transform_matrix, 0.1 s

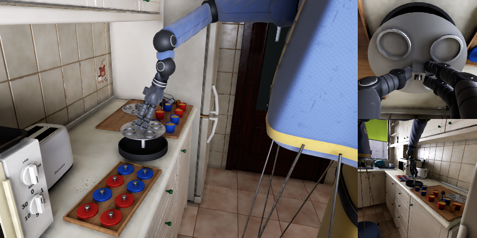R 672 -115 1028, 32 10 -94, -23 97 2, 18, tips 0 -20 176, 15 20 178, -15 21 178. Base. Camera 156 759 1462, 35 -86 -38, -92 -39 4
matrix: -0.919 -0.228 0.323 0.672 -0.207 0.973 0.099 -0.115 -0.337 0.024 -0.941 1.028; gripper: 0.018; thumb: 0.000 -0.020 0.176; index: 0.015 0.020 0.178; middle: -0.015 0.021 0.178
base: 0.000 0.000 0.000

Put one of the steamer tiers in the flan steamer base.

matrix: -0.919 -0.229 0.321 0.671 -0.208 0.973 0.099 -0.115 -0.335 0.025 -0.942 0.993; gripper: 0.003; thumb: 0.000 -0.009 0.172; index: 0.015 0.013 0.175; middle: -0.015 0.013 0.175
